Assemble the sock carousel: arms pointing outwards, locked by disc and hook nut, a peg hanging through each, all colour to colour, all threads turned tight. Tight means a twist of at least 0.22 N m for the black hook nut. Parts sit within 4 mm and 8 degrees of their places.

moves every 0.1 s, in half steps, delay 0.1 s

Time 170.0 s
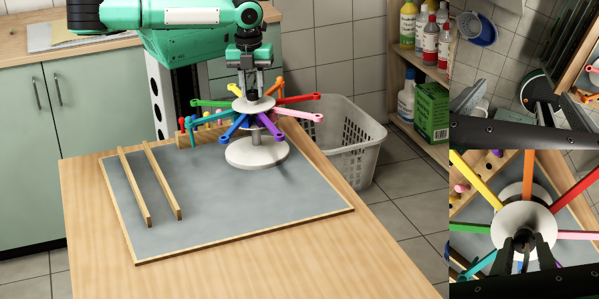C528 R499686684499600501596501472031e408619674 L592639725500600501410500455110e604607815

R498498501499602498500
R500498500499602498500
R500498500499598498500
R500498500500566497500e505484506
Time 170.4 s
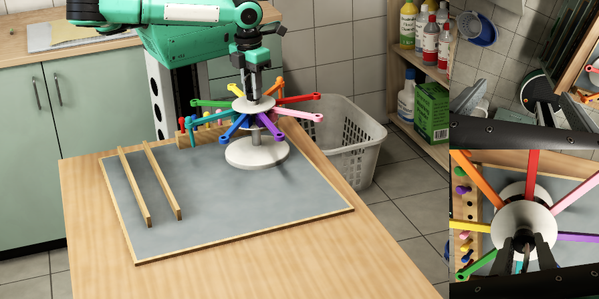C528 R499686684499600501551501414031e409615675 L591639725500600501410500455110e605607815

hold
hold
R500498500499500498500
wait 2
R498498501500500500500
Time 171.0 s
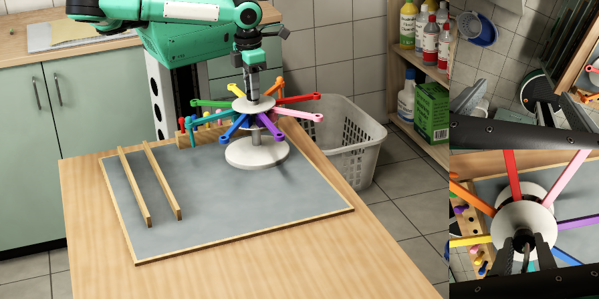C528 R499686684500600501532501405031e409612676 L592639725500600501411500455110e605607815

hold
hold
hold
R498498501500500500500
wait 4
R498498501500498500516
hold
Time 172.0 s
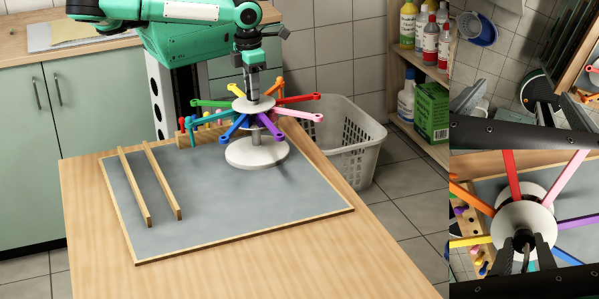C528 R499686684500600501532501405032e409612676 L592639725500600501411500455110e605607815

hold
R496500501500500500500
R496498501499474498500
R498498501499430498500
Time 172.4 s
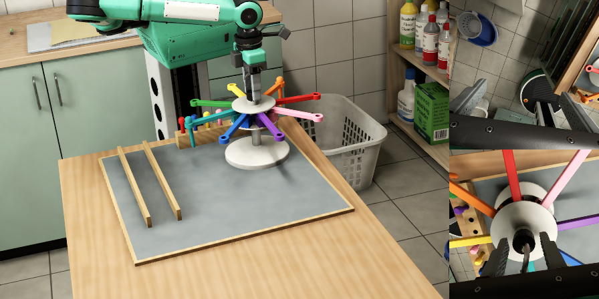C528 R499686684499600501534501406047e409612676 L592639725500600501411500455110e605607815

R500498500500398500500
R499500498500390500500
R496500501500388500500
R497498503497386500500
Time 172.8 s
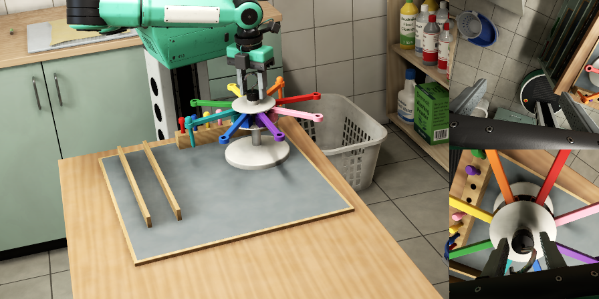C528 R500686684500600501587501451047e408617675 L592639725500600501411500455110e605607815

R497498503497388500500e503518495
R497498503500388500500
R498498501500386500500
R497500500500386500500
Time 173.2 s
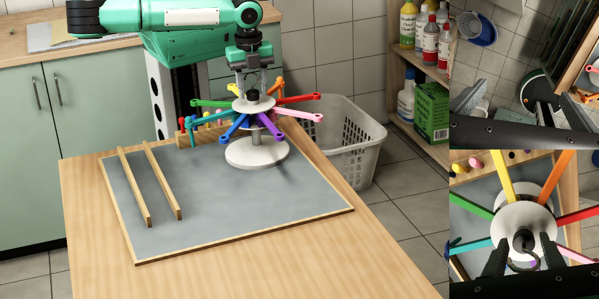C528 R500686685500600501595500531047e408621673 L592639726500600501411500455110e605607815

R497498500500388500500
R497500503499388498500e502518496
R497498503499386498500
R497498503500386500500
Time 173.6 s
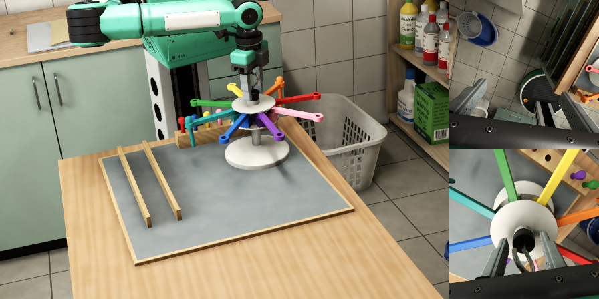C528 R500686684500600500542500591047e408626672 L592639725500600501411500455110e605607815

R497498500500388500500
R497500500499388498500e503514497
R497500500499388498500
R497498503500386500500
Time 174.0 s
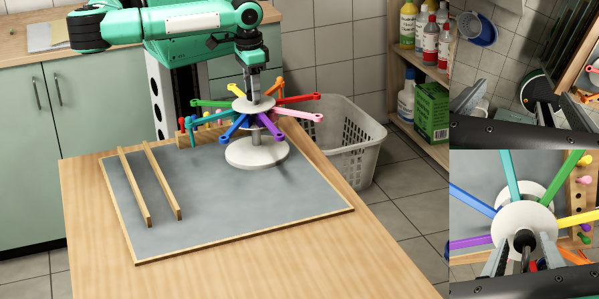C528 R500686684500600501462500592047e408629671 L592639725500600501411500455110e605607815

R497498503498388501500
R498498501497388500500
R498498501500386500500e502510499
R496498501500388500500
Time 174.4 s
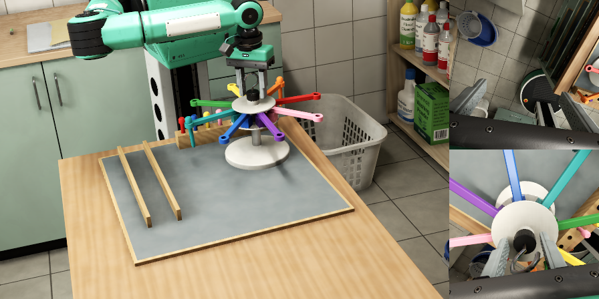C528 R500686684500600500406500535047e408632671 L592639725500600501411500455110e605607815

R496498501500386500500
R497498503500386500500
R498500501500386500500
R498500501499388498500e504508499
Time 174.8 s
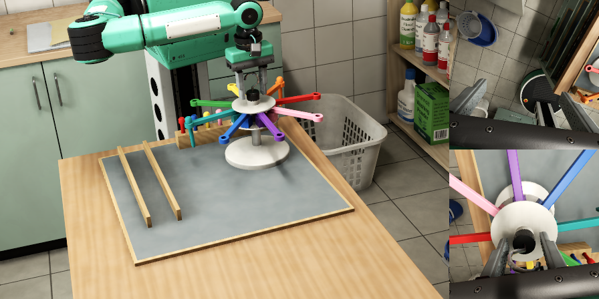C528 R499686684500600501411500455047e408635671 L592639725500600501411500455110e604607815

R497498500499388498500
R496498501498388501500
R497500503498412501500
R498500501500454500500
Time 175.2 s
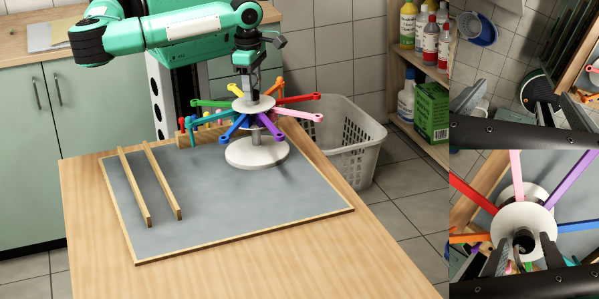C528 R499686684500600500471500404047e408637670 L592639726500600501411500455110e605607815

hold
hold
R497496503500502500460
R497496503500500500460
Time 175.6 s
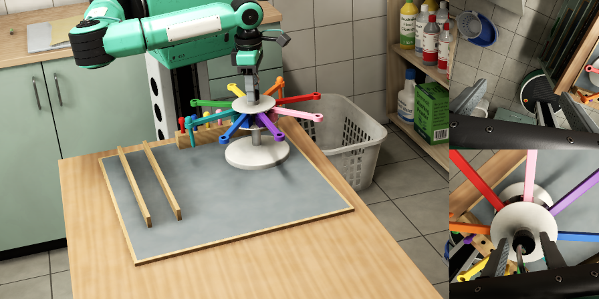C528 R500686684500600501482501402047e408638670 L592639725500600501411500455110e605607815

R498498501500500500460
R497500500500500500490
R497500500499500498490
R497500500500500500490
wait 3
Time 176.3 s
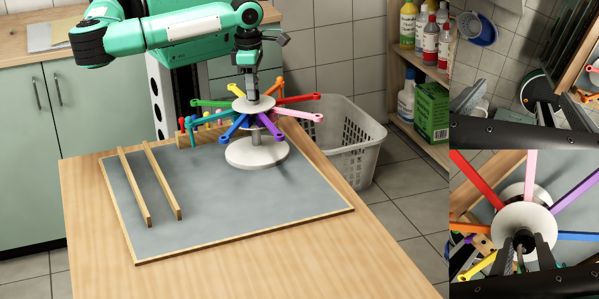C528 R500686684500600501482501402031e408637670 L592639726500600501411500455110e605607815

hold
R498500501500546500500
R498500501500592500500
R498500501500612500500e501488502
R498500501500612500500
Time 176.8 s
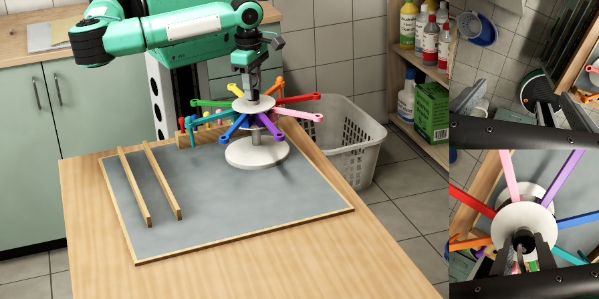C528 R500686684500600500443500418031e408637670 L592639725500600501410500455110e605607815

R498500501500612500500
R498500501500612500500
R498500501502614499500e501488502
R498500501502612499500
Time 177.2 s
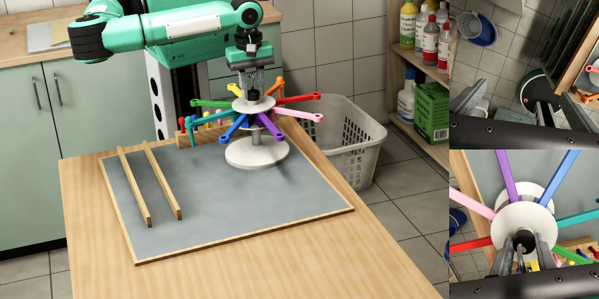C528 R499686684500600500401500486031e408634671 L592639725500600501410500455110e605607815

R498500501502612499500
R498500501502614499500
R498500501500614500500
R498498501500614500500e503484503
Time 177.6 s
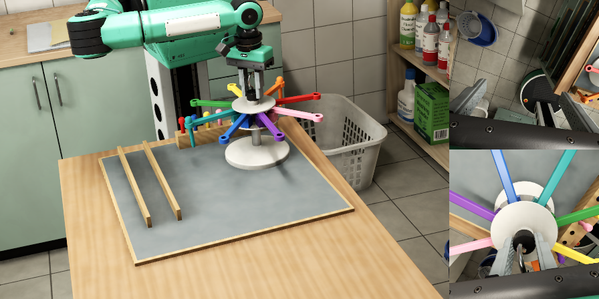C528 R499686684500600501422499563031e408632671 L592639725500600501411500455110e605607815

R498498501500614500500
R500498500500612500500
R500498500502612499500
R500498500502612499500e503486503
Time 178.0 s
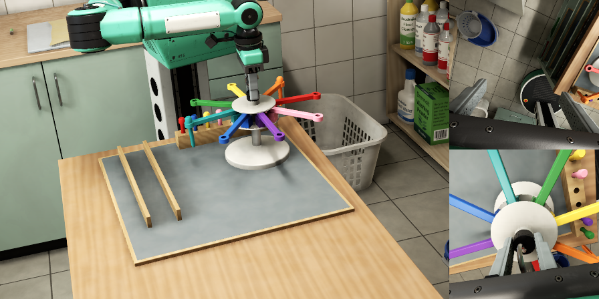C528 R499686684499600500493500600031e408629671 L592639726500600501411500455110e605607815

R500498500500612500500
R500498500500614500500
R500498500502614499500e501482504
R500498500502614499500
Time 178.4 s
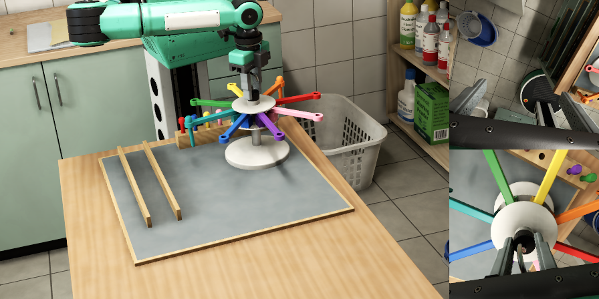C528 R499686685499600501568500573031e408625672 L592639725500600501411500455110e605607815

R500498500499612498500
R500498500499614498500
R500498500502614499500
R499498498502612499500e503478507
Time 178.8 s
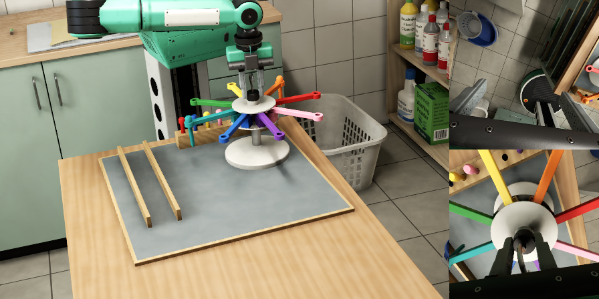C528 R499686685499600500600501499031e408621673 L592639725500600501411500455110e605607815

R499498498499612498500
R499498498499612498500
R499498498500612500500
R499498498500606500500
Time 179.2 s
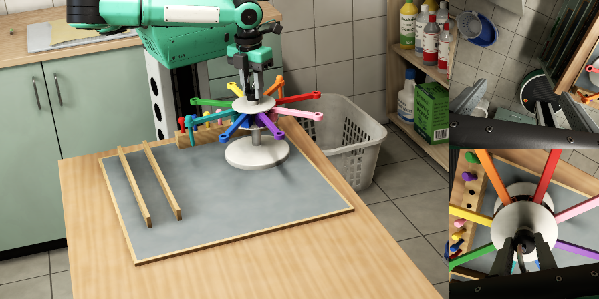C528 R499686685500600501568501427031e408616675 L592639726500600501411500455110e604607815

R499498498500568500500
hold
hold
R497498500500500500500
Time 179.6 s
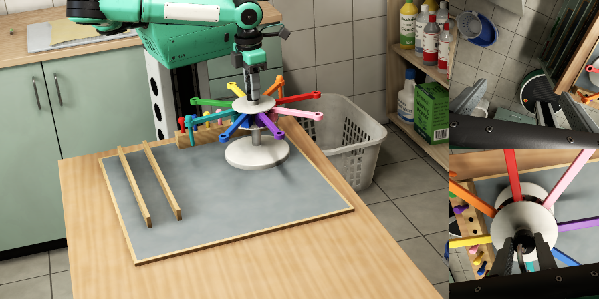C528 R499686685500600501534501406031e409614676 L592639726500600501411500455110e605607815

hold
R497498500500500500516
hold
R498498501
hold
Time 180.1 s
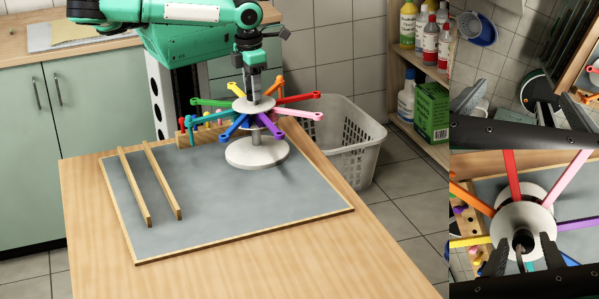C528 R499687684499600501533501406047e409614676 L592639725500600501411500455110e604607815

R497498503499492498500
R496498501499456498500
R497498500500416500500
R497498500500396500500e502520493
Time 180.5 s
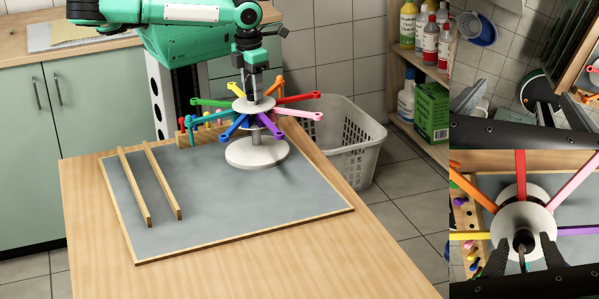C528 R500686684500600500553500415047e408614676 L592639726500600501411500455110e605607815

R498500501500394500500
R497498503500392500500
R497500503498392501500
R497500503499392498500
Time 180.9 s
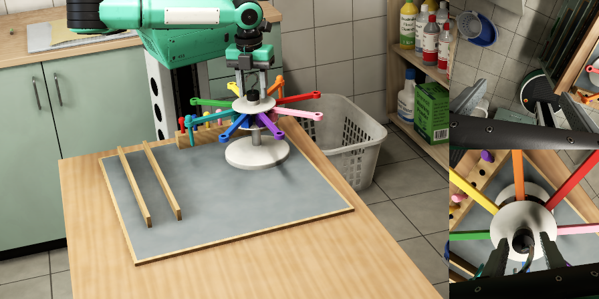C528 R500686684500600501597501477047e408619674 L592639725500600501411500455110e605607815

R497498503499392498500
R497498500500392500500e502516496
R497498500500392500500
R498500501500392500500
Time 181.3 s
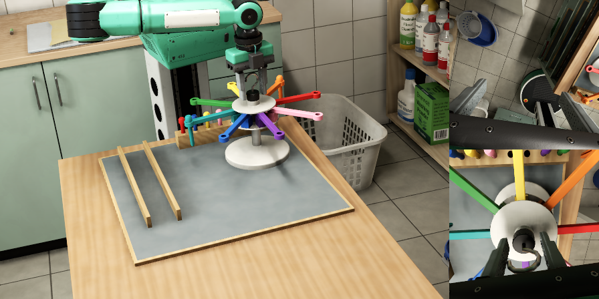C528 R500686684500600501585500552047e408623673 L592639725500600501411500455110e605607815

R497500503499392498500
R498498501499392498500
R496498501498392501500
R497498500500392500500e503512497
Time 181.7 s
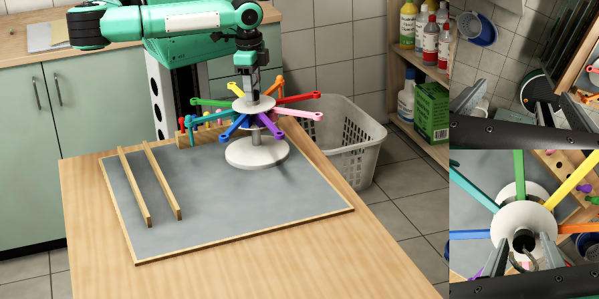C528 R500686684500600501523499597047e408627672 L592639725500600501411500455110e605607815

R497498503500392500500
R497498503499394498500
R497500503499394498500
R497500500500392500500
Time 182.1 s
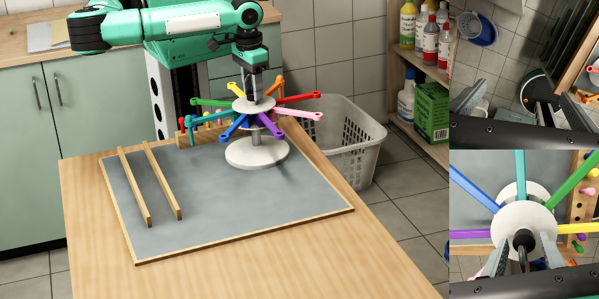C528 R500686685500600500448500585047e408630671 L592639725500600501410500455110e605607815

R497498500500392500500e503514497
R497498500500392500500
R497498503499392498500
R497500503499392498500
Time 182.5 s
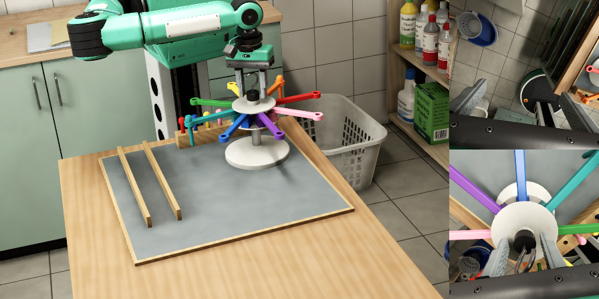C528 R500686684500600501403500523047e408633671 L592639725500600501410500455110e605607815

R497498503498392501500e504508499
R497498500498392501500
R498498501500392500500
R498500501500394500500
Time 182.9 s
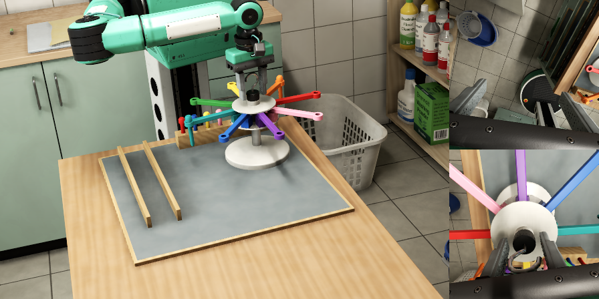C528 R500686684500600500415500447047e408635670 L592639725500600501411500455110e605607815

R497498500500394500500
R496498501500392500500e503504500
R497498503499400498500
R497498503499436498500
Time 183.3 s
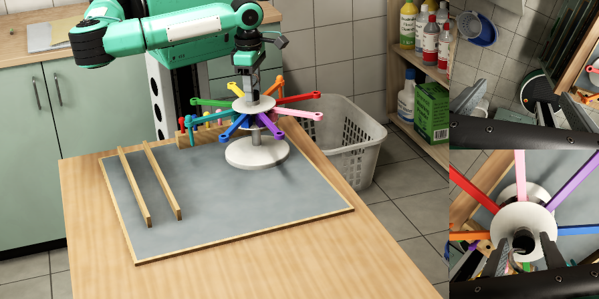C528 R500687684500600501477501403047e408637670 L592639725500600501411500455110e605607815

R498498501500474500500
R497498500
R498498501500500500460
R497498503500502500460
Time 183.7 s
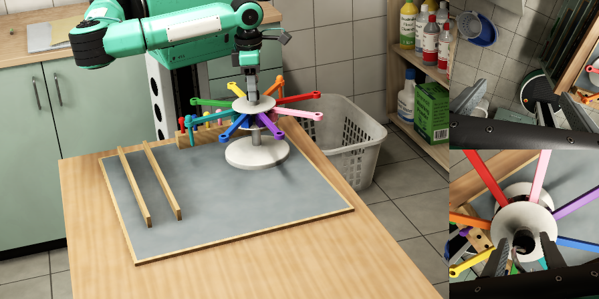C528 R500686684500600501496501400047e408638670 L592639725500600501411500455110e604607815

R497498503500502500460
R496498501500500500490
R496498501499500498490
R496498501500500500490
hold
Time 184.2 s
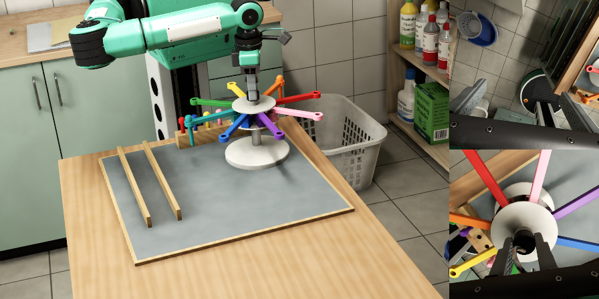C528 R500686684500600501496501400031e408638670 L592639725500600501411500455110e604607815

hold
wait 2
R496498501500544500500
R496498501500588500500
R496498501500606500500
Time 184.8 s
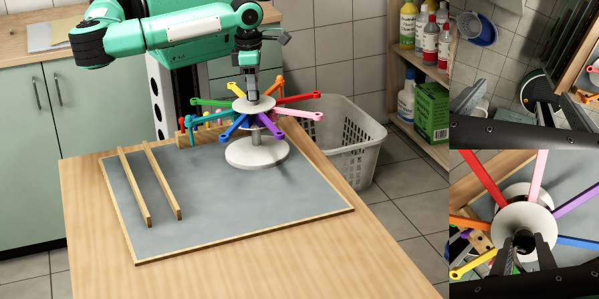C528 R500686684500600501485501401031e408638670 L592639725500600501411500455110e604607815

R496498501500608500500
R497498503500608500500e504486502
R497498503500608500500
R497498503502608499500
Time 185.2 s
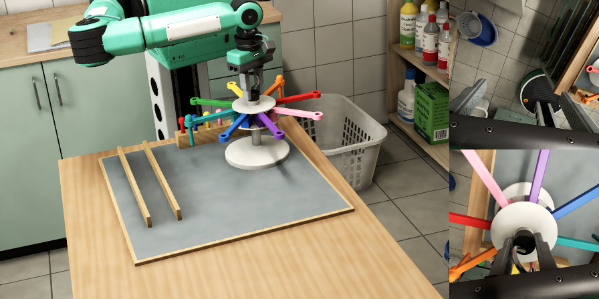C528 R500686684500600500420500441031e408636670 L592639725500600501410500455110e604607815

R497498503502606499500
R497498503502608499500
R498498501502608499500e501488502
R498498501502608499500
